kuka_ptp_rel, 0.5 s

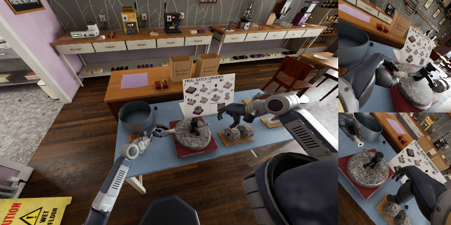R joints 100 73 -79 111 85 -69 -13, 399 -380 236, 0 0 -100, 94 34 0, 50, tips 15 14 124, 24 79 125, 6 79 125, -10 40 66, -22 39 59. L joints 45 10 -72 94 49 -34 33, 471 -86 137, 0 -91 -40, -100 0 0, 13, tips 14 -32 125, 23 -60 125, 6 -60 125, -10 -43 57, -22 -42 52. Torso joints 631. Base. Camera 111 -18 692, 67 -14 -73, -21 -98 0

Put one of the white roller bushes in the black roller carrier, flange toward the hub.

R: PTP_REL {A1 -0.05, A2 0.02, A3 0.00, A4 0.00, A5 -0.02, A6 0.00, A7 0.05}
L: PTP_REL {A1 -1.19, A2 0.42, A3 0.06, A4 -0.80, A5 -0.36, A6 1.16, A7 0.75}
L: GRIP(0.0)
L: SET_thumb({thumb_x 0.6, thumb_y 1.2, thumb_z 0.7})
L: SET_index({index_x 0.7, index_y -1.5, index_z 0.2})
L: SET_middle({middle_x 0.1, middle_y -1.4, middle_z 0.8})
L: SET_ring({ring_x 0.1, ring_y 0.1, ring_z 1.0})
L: SET_little({little_x -0.4, little_y 1.1, little_z 0.8})
